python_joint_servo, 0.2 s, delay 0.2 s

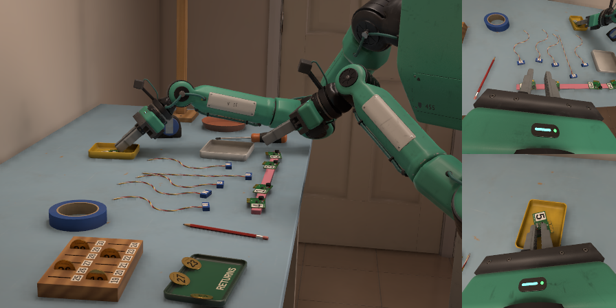R joints -23 39 50 91 -127 53 -13, 392 -815 845, 68 -34 -65, -44 -90 1, 10. L joints 48 -7 -80 112 -164 74 41, 372 -300 972, 39 -72 -57, -88 -48 0, 24. Torso joints 641. Camera 1430 676 1338, -67 -69 -27, -72 69 3
right.servo_j([-0.406, 0.679, 0.876, 1.597, -2.219, 0.925, -0.225])
right.gripper.move(0.010)
left.servo_j([0.837, -0.124, -1.394, 1.948, -2.858, 1.295, 0.712])
left.gripper.move(0.024)
torso.move(0.641)

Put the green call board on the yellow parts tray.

right.servo_j([-0.405, 0.678, 0.873, 1.591, -2.217, 0.920, -0.230])
right.gripper.move(0.000)
